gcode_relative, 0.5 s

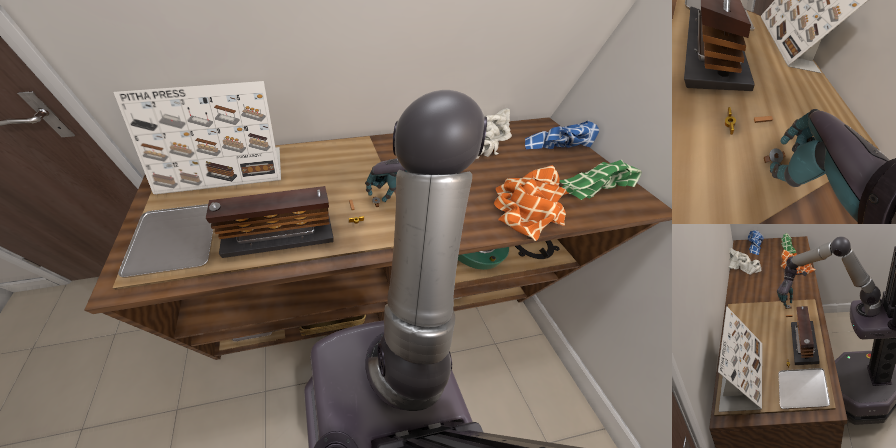R 520 -81 48, -12 13 -98, 65 76 3, 19, tips 15 23 125, 15 71 125, 7 43 74, -10 41 66, -21 39 60. Base. Camera 16 140 599, 60 -10 -80, -17 -98 0

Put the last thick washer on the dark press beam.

G91 G1 X0.2 Y0.7 Z-17.3 A0.0 B0.0 C0.0 S19.1
